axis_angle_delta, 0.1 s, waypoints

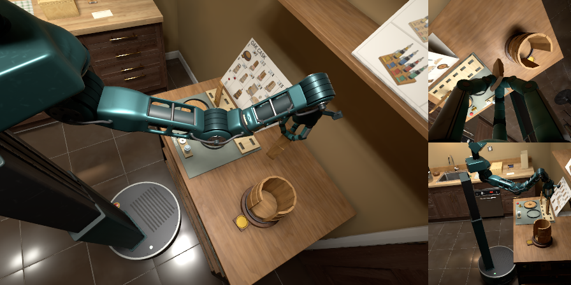R 520 -391 373, -4 -8 -100, -100 -3 5, 4, tips 0 -16 153, 7 4 150, -6 3 150. Base. Camera 34 -405 925, 43 26 -86, 68 -72 12

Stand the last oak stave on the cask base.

position: -5.6 -6.3 3.3; rotation: -0.18 -0.01 0.98 7.7; gripper: 1.8; thumb: 0.0 3.2 -2.0; index: -1.8 -1.8 -1.7; middle: 1.6 -1.9 -1.7
base: 0.0 0.0 0.0
